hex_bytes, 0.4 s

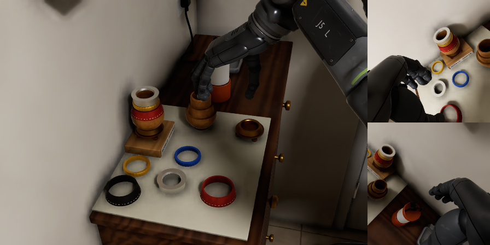R 142 316 894, 0 100 0, -100 0 9, 96, tips 15 -12 123, 21 106 124, 4 106 125, -13 107 122, -28 104 102. L 62 409 629, 0 100 -1, 96 0 -29, 60, tips 15 -12 125, 21 -86 125, 4 -88 125, -12 -86 122, -28 -88 109. Camera 622, -3 60 80, 100 5 0

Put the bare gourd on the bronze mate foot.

7FD804803800800800000800800800800800800800800800800800800800800800B535BE9BB81280A9285B37F58CD80D8007C67FD800800800800800800800800800
